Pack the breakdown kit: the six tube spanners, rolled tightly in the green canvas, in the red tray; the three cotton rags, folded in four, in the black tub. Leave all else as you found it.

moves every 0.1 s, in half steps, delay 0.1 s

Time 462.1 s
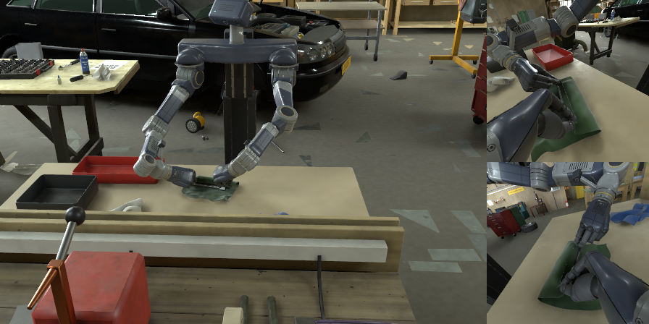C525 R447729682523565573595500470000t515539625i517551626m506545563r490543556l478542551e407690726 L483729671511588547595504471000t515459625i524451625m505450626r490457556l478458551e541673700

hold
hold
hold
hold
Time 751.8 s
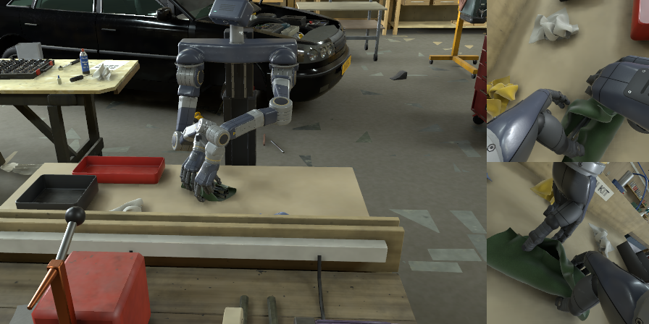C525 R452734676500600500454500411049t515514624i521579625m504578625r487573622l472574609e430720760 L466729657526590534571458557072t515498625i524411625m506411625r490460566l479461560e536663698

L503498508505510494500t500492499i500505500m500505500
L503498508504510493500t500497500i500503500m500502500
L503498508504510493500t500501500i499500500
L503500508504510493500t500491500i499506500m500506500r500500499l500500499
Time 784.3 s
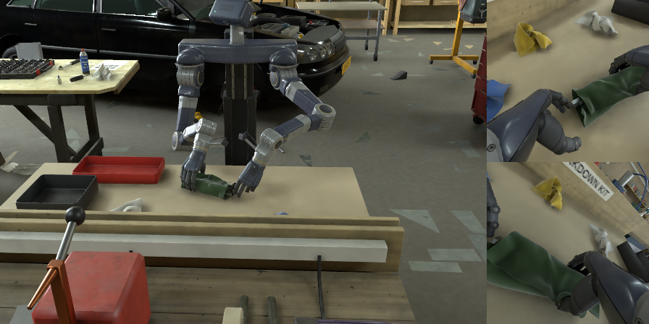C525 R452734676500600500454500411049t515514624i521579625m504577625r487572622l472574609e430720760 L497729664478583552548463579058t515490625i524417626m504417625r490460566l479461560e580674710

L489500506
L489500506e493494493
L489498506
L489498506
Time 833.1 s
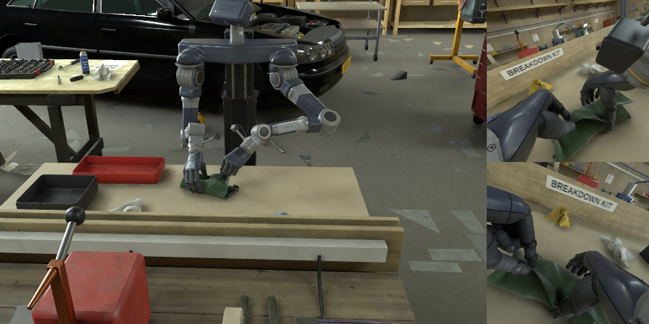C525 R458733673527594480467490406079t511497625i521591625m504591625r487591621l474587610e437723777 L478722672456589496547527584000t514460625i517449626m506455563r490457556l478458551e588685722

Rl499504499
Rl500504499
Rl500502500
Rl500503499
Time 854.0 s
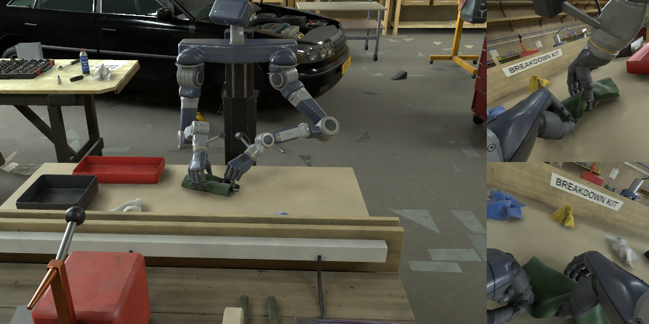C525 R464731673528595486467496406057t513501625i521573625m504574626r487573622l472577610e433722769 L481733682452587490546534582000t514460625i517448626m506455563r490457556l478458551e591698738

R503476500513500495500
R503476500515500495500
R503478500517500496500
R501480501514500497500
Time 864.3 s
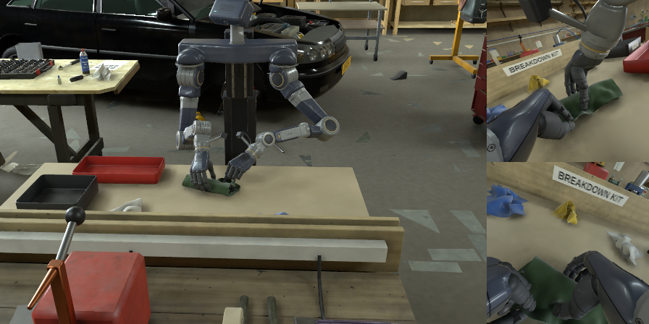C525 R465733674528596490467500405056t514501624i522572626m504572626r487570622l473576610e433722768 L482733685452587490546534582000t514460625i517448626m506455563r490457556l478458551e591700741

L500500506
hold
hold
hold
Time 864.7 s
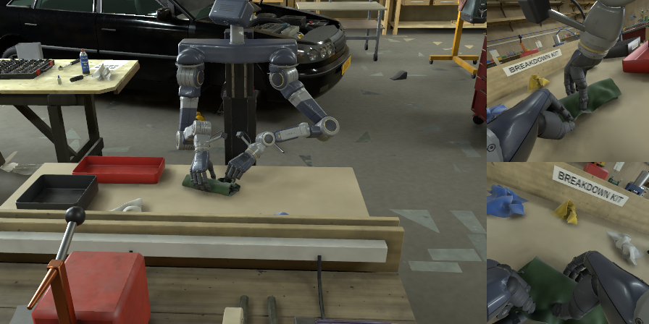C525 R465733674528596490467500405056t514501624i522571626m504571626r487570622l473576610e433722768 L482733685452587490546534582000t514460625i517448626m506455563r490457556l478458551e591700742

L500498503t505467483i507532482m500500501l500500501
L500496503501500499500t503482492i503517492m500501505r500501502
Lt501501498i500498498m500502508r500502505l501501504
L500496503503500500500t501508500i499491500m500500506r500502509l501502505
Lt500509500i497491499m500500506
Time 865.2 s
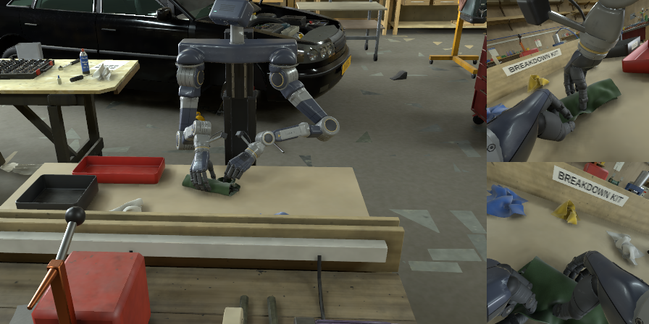C525 R465733674528596490467500405056t514501624i522571626m504571626r487570622l473576610e433722768 L482733686452587492546533582000t515462624i517444625m506456570r490460561l478459555e592699741

L501496501501500499500t500508501i498492500m500501503
Lt500503500i499497500m500500503r500500502l500500502
Lt501500500m500500501
L499500501t500499500i500501500l500500502
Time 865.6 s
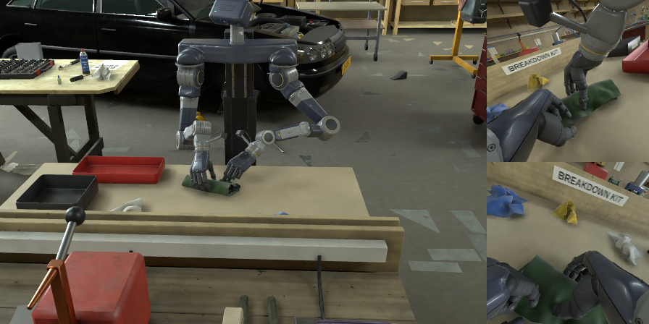C525 R465733674528596490467500405055t515501624i522571626m504572626r487570622l473576610e433722768 L482732686453588492546532583006t515468624i515438625m506456574r490460566l478460558e592698740

Li500501500
hold
Ll500501501
L500496503
L502492504503500500500
L504486504506500497500l501500500
L507484501508502497500
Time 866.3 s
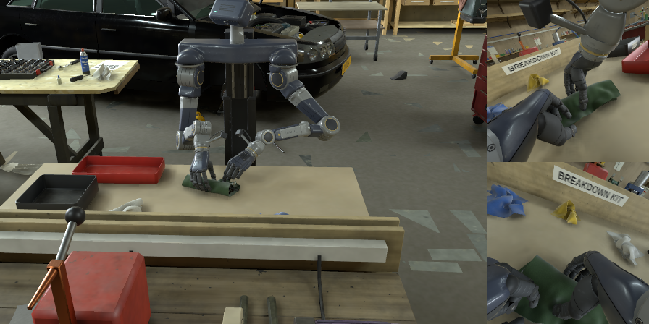C525 R465733674528596490467500405055t515501624i522571626m504572626r487570622l473576610e433722768 L482731686453588493546531583005t515468624i515438625m506456574r490460566l478461560e592697739

L508482500510502498500
L510482495510500498500
L510484495513500498500
L511484494513502498500
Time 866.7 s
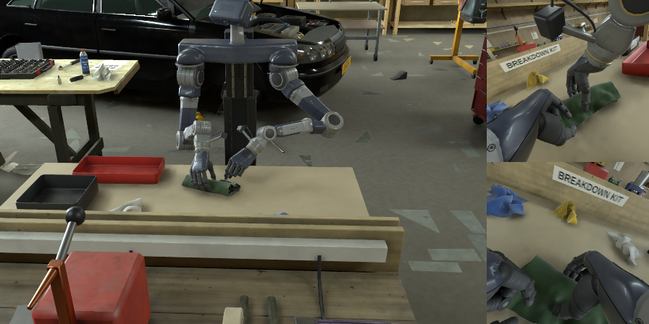C525 R465733674528596490467500406055t515501624i522571626m504571626r487570622l473576610e433722768 L484728686455589500547524585005t515468624i515438625m506456574r490460566l479461559e595689732

L512484492511502500500
L511484494508502500500
L508486497508500500500e508462480
L506490497506500500500
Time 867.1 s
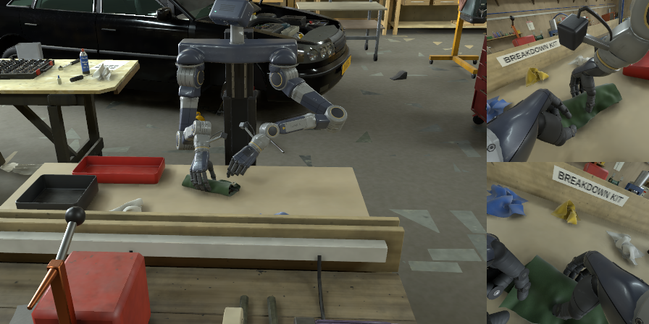C525 R465733674528596490467500406055t515501624i522571626m504571626r487570622l473576610e433722768 L487725684455589508549516586005t515468624i515438625m506456574r490460566l479461559e597680727

L503496500503500500500
L500498500
hold
hold
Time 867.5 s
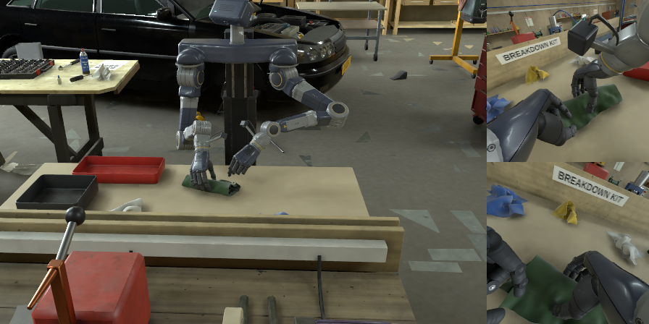C525 R465733674528596490467500406055t515501624i522572626m504571626r487570622l473576610e433722768 L487724684455589510548514586005t515468624i515438625m506456574r490460566l479461559e598678727

hold
L507502498503500500500t500509500i500491500
L515504492506500500500t500513500i500487500
L524504486507500501500
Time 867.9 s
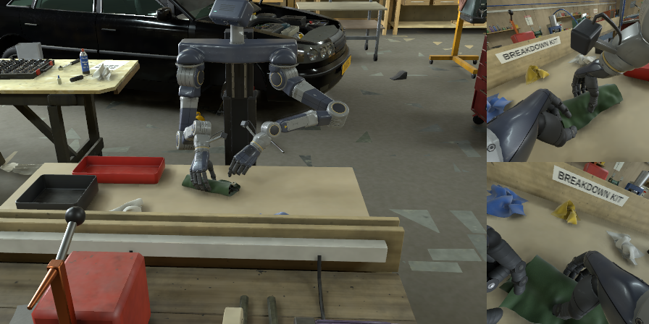C525 R465733674528596490467500406055t515501624i522571626m504571626r487570622l473576610e433722768 L489724683455589512548512587016t515475624i515431625m506456574r490460566l479461559e599676726

L528506485509502502500
L529506483510502501500
L528504482510500501500
L528506482510500501500
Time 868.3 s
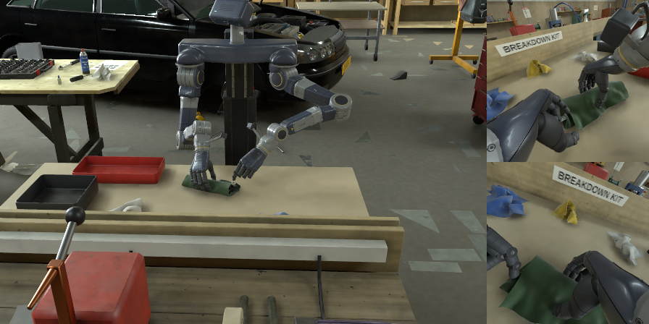C525 R465733674528596490467500406055t515501624i522571626m504571626r487570622l473576610e433722768 L495726679454587519549507587024t515481624i515425625m506456574r490460566l479461559e601667725

L528506482508500500500
L526504483507500501500
L524504486507500501500e506498505
L517504491507500501500e503500503
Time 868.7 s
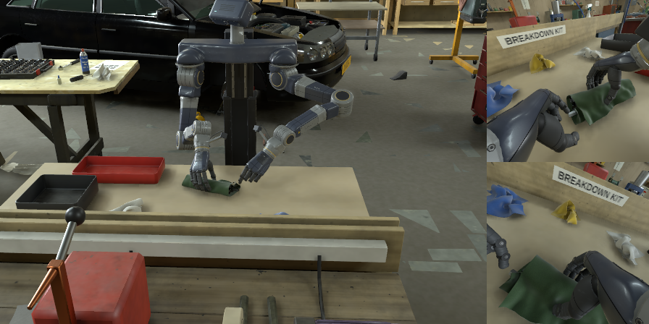C525 R465733674528596490467500406055t515501624i522572626m504571626r487570622l473576610e433722768 L501727675454585524549502587025t515481624i515425625m506456574r490460566l479461559e603665725

L511502494e500506503
L504500498
hold
hold
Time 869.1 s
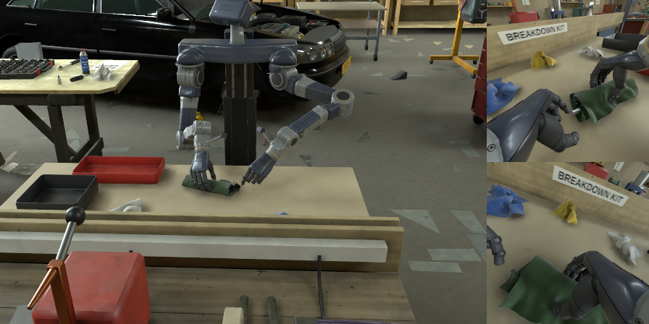C525 R465733674528596490467500406055t515501624i522571626m504571626r487570622l473576610e433722768 L503727674454585526549500587025t515481624i515425625m506456574r490460566l479461559e603665726

hold
hold
L499500501
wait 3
L499500501
L497504503501500499500
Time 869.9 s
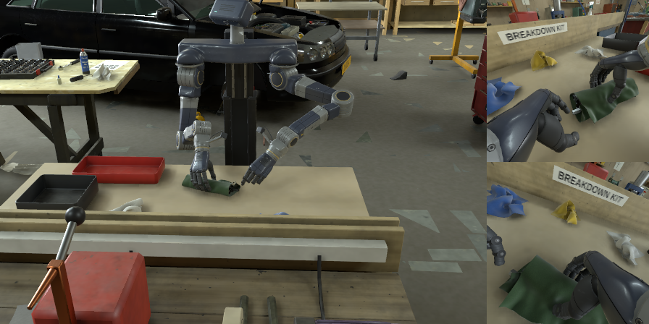C525 R465733674528596490467500406055t515501624i522572626m504571626r487570622l473576610e433722768 L502728674454585526549500587025t515481624i515425625m506456574r490460566l479461559e603665726

L497508503
L499508501
L497510503
L497510503
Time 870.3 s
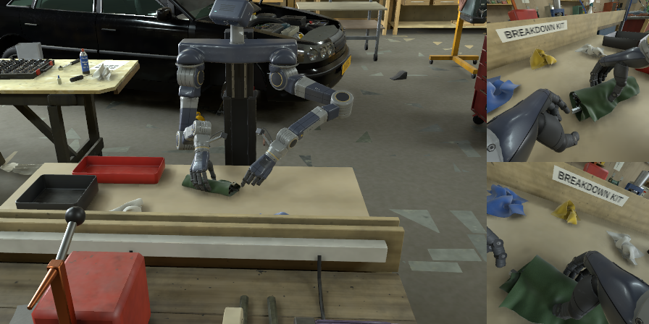C525 R465733674528596490467500406055t515501624i522572626m504571626r487570622l473576610e433722768 L502730675454585526549500587025t515481624i515425625m506456574r490460566l479461559e602666725

L496510502
L494508503
L493508505
L492506506
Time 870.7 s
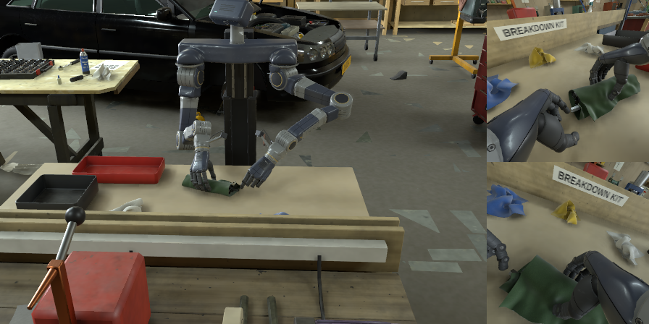C525 R465733674528596490467500406055t515501624i522572626m504571626r487570622l473576610e433722768 L501732675454585526549500587025t515481624i515425625m506456574r490460566l479461559e601668725

L490504505
L489502506
L489500506
L487498505
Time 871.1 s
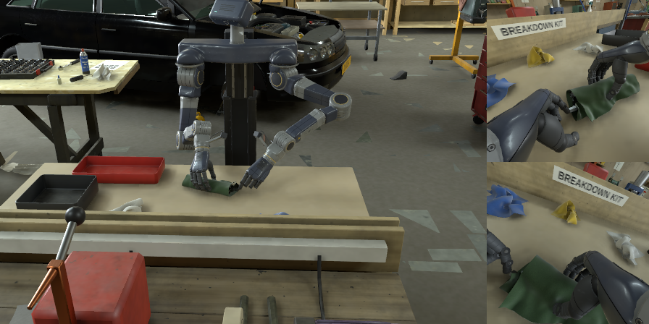C525 R465732674528596490467500406053t515503624i522571626m504571626r487570622l473576610e433722768 L499733676454585526549500587024t515481624i515426625m506456574r490460566l479461559e600668724

L486498506
L486498506e491496489
L488500508e493496490
L488500508i500500501e493496490
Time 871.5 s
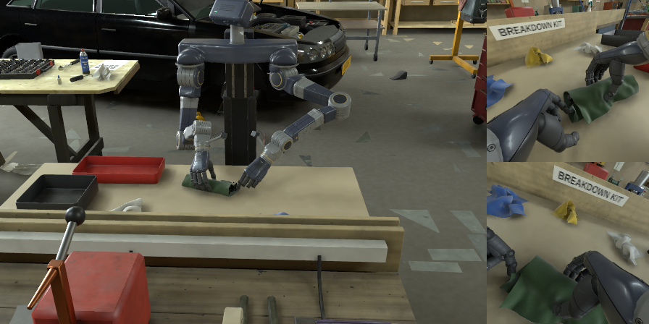C525 R465732674528596490467500406053t515503624i522571626m504571626r487570622l473576610e433722768 L497733676454585526549500587024t515481624i515426625m506456574r490460566l479461559e599667722

L488500508
L487498505
L489498503
L492500503
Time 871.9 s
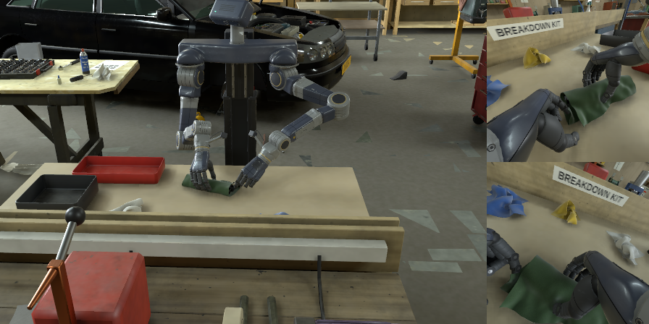C525 R465732674528596490467500405053t515503624i522571626m504571626r487570622l473576610e433722768 L495732677454585526549500587024t515481624i515426626m506456574r490460566l479461559e598666720

L494500503
Li500500499
hold
hold
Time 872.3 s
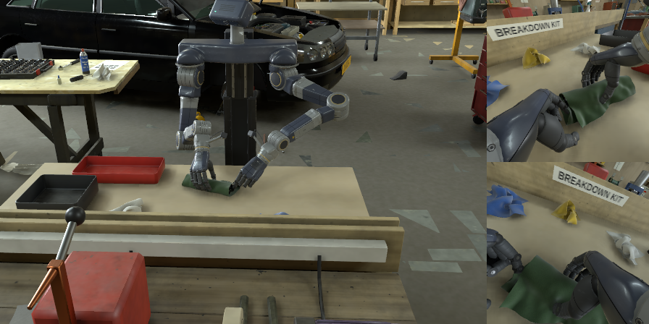C525 R465732674528596490467500405053t515503624i522571626m504571626r487570622l473576610e433722768 L494733677454585526549500587024t515481624i515426625m506456574r490460566l479461559e598666720

Li500499500
hold
hold
hold
hold
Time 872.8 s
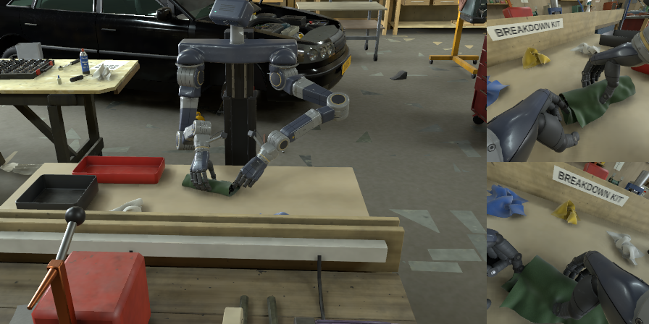C525 R465732674528596490467500405053t515503624i522571626m504571626r487570622l473576610e433722768 L494733677454585526549500587025t515481624i515425625m506456574r490460566l479461559e598667720

hold
hold
hold
hold
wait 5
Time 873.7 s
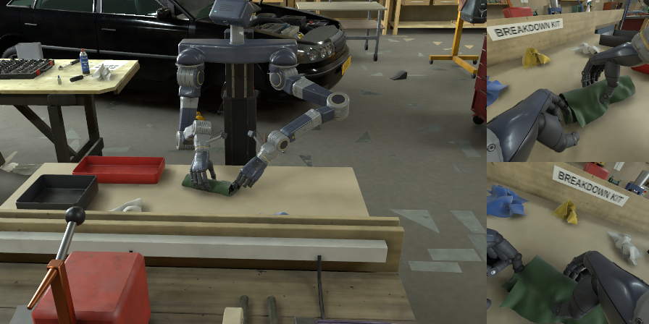C525 R466732674528596490467500405053t515503624i522571626m504571626r487570622l473576610e433722768 L494733677454585526549500587025t515481624i515425625m506456574r490460566l479461559e598666720

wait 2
L506498500
L514496497
L522496493
L524496492
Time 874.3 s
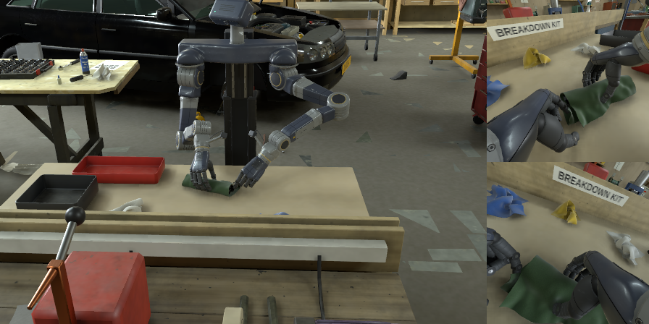C525 R465732674528596490467500405053t515503624i522571626m504571626r487570622l473576610e433722768 L496732677454585526549500587025t515481624i515425625m506456574r490460566l479461559e599666722

L524496489501500501500
L524494486
L522492485502500504500
L522492485
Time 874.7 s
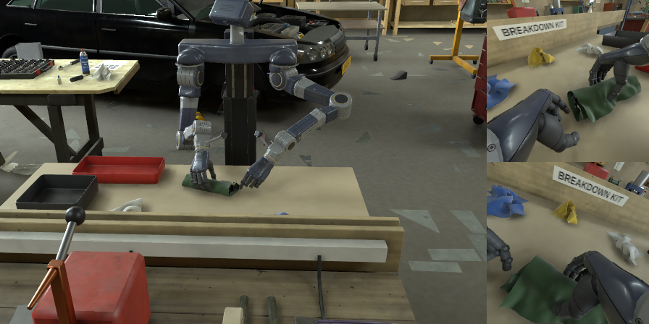C525 R465732674528596490467500405053t515503624i522571626m504571626r487570622l473576610e433722768 L501731674453584527549499587025t515481624i515425625m506456574r490460566l479461559e602669726

L521490484502500504500
L520490481e503508508
L522492482501500501500e502508507
L521492484503500503500e502510507
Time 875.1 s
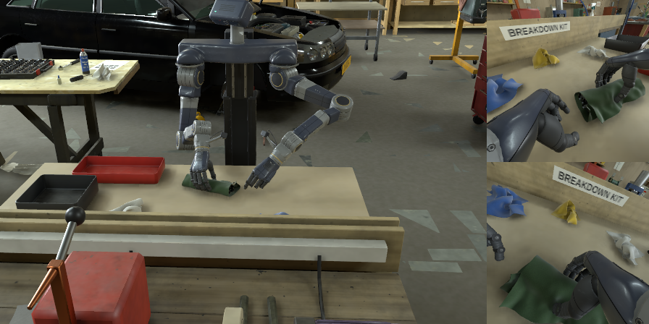C525 R466732674528596490467500405053t515503624i522571626m504571626r487570622l473576610e433722768 L506729670451583528549500587025t515481624i515425625m506456574r490460566l479461559e603671728

L519492485502500504500e500510506
L516490485500500503500
L512494490501500501500
L508496494
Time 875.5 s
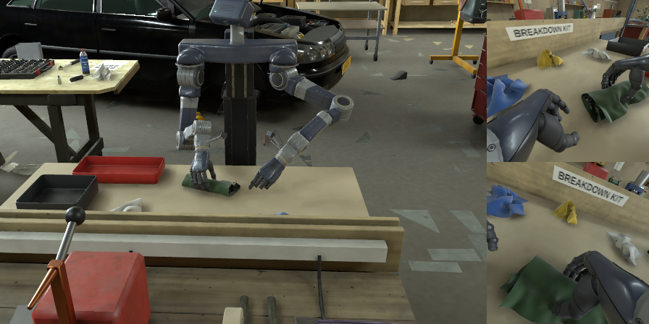C525 R466732674528596490467500405053t515503624i522571626m504571626r487570622l473576610e433722768 L510728666449581529549500587025t515481624i515425625m506456574r490460566l479461559e603673729

hold
hold
hold
Rt500513500i500495500m500494500r500494500l500495500
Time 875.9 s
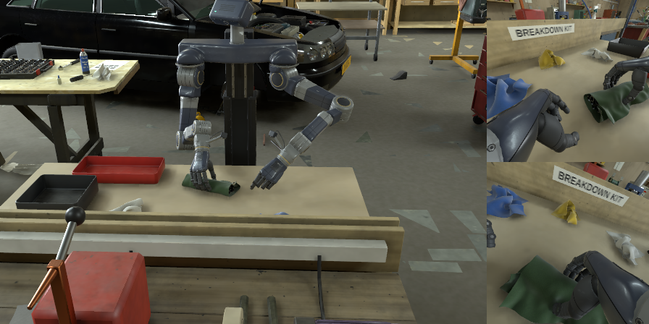C525 R466732674528596490467500405053t515503624i522571626m504571626r487570622l473576610e433722768 L511727666449581529549499587025t515481624i515425625m506456574r490460566l479461559e603673730

hold
Ri500494500
Ri499494499m500494499l500498499
hold
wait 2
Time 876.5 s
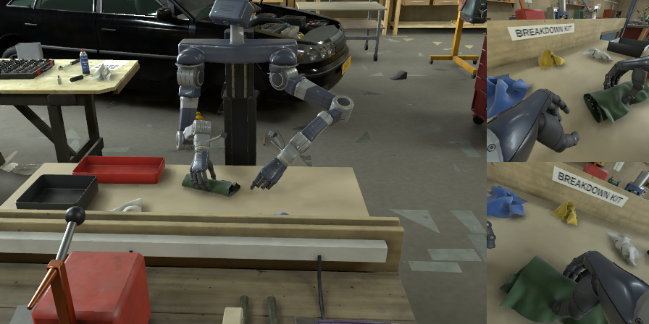C525 R465732674528596490467500405050t516504624i521569626m504569627r487567623l472570609e433722767 L511727666449581529549499587025t515481624i515425625m506456574r490460566l479461559e603673729

Rr501497499
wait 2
Ri500493498m500495498r500493499l500492500
R500508503t499520499i500489497m500493497
Rt500527498i500486496m500491497r500495498
Rr501494498
Ri499488497m500493498l500498500
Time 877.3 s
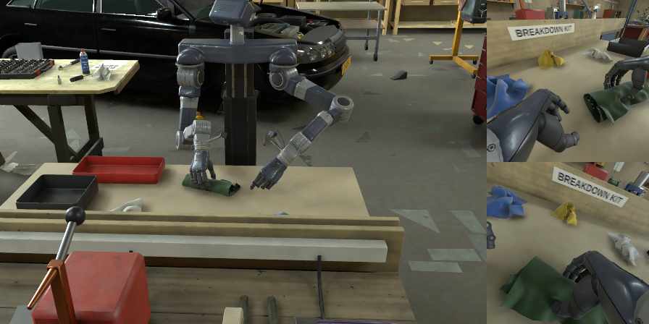C525 R465731674528595490467500405039t518510624i521564625m504565625r487563622l472562609e433722767 L511727666449581529549500587025t515481624i515425625m506456574r490460566l479461559e603673729

Rt499520497i499488497m500493498r500498500l500496500 L499500499
Rt499519497i499487497m500493499r500499500l500495500
R499512501t499517497i499489498m500493500r500499500l500495500
R500514503t499518497i499488497m500493499r500499500l500496500
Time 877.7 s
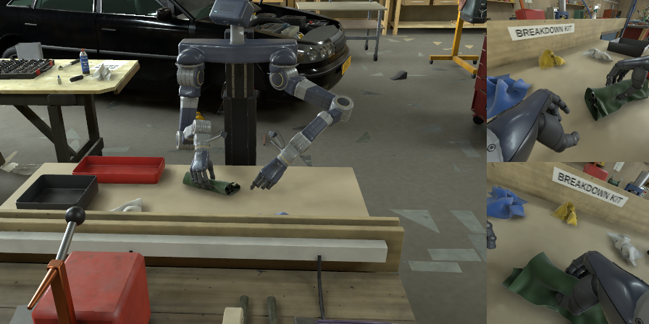C525 R465731674528595490467500405024t518520624i521558624m504559624r488560621l472558609e433722767 L511727665449581529549499587025t515481624i515425625m506456574r490460566l479461559e603673729

Rt498519496i500487496m501492498r500499500l500496500
Rt498520496i500487496m501492498r500499500l500496500
R500518503r500499500
R500516503500502503500t498518496i499488497m500493499r500499500l501497500
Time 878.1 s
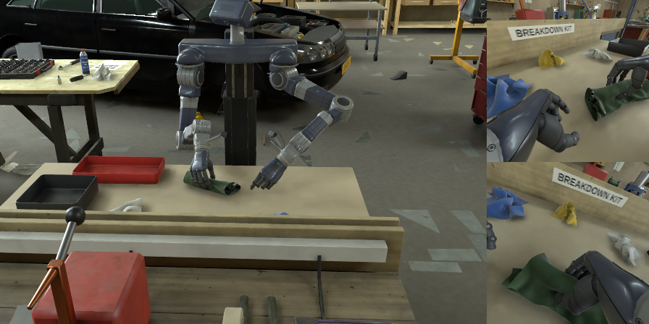C525 R465731674528595490467500405015t519525623i521556625m504554624r488559621l472553609e433722767 L511727666449581529549500587025t515481624i515425625m506456574r490460566l479461559e603673729

Rt498517496i499486496m500494499r500499500l501497500
R502516504501500501500t498518496m500493499r500499500l501497500
R500516506t498520495i498485495m500492498r500499500
Rt498521495i498485495m500491497r500499500
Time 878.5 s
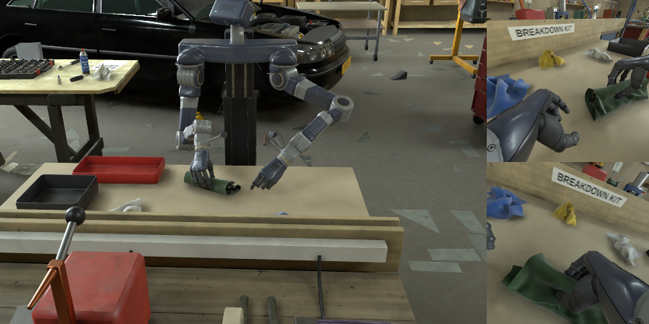C525 R465731674528596490467500406016t519523624i522554626m504554625r488558621l472550609e433722767 L511727665449581529549499587025t515481624i515425625m506456574r490460566l479461559e603673729

Rt498523495i499484495m501490497r500499500
Rt498524494i499483494r500499500
Rm501489497r500499500
Rt498526493r500499500
